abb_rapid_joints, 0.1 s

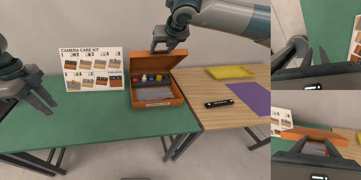R joints 107 36 -85 112 -108 86 -109, 683 -129 318, 63 6 -77, 10 -100 0, 80. L joints 131 72 -114 135 -69 88 -23, 399 339 209, 1 -8 -100, 99 11 0, 30. Torso joints 631. Base. Head 0 44. Camera 137 0 561, 72 0 -69, 0 -100 0
T_ROB_R: MoveAbsJ [107.2,35.6,-84.5,111.9,-108.5,86.2,-108.8], vmax, fine, tool0;
T_ROB_R: g_MoveTo 80.1;
T_ROB_L: MoveAbsJ [130.7,72.0,-113.7,134.6,-69.0,88.2,-23.4], vmax, fine, tool0;
T_ROB_L: g_MoveTo 29.9;
Set_torso [631.5];
Set_base [0.0,0.0,0.0];
Set_head [0.0,43.6];

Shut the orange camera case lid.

T_ROB_R: MoveAbsJ [105.0,38.1,-85.4,122.3,-109.1,88.1,-101.7], vmax, fine, tool0;
T_ROB_R: g_MoveTo 76.9;
T_ROB_L: MoveAbsJ [130.7,72.0,-113.7,134.6,-69.1,88.2,-23.4], vmax, fine, tool0;
Set_head [-0.2,43.4];
